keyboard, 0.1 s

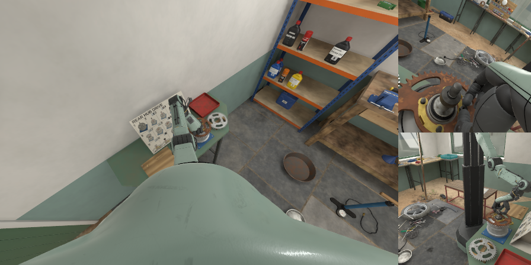R -17 831 538, 10 99 9, 68 0 -73, 1, tips 22 41 129, 25 69 132, 8 53 89, -13 49 80. Base. Head -3 58. Camera 973, 0 85 53, 100 0 0

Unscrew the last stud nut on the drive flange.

> d1 q4 x1 thumb 0 3 -1 index 0 -2 -2 middle 0 0 -2 ring 0 0 -2
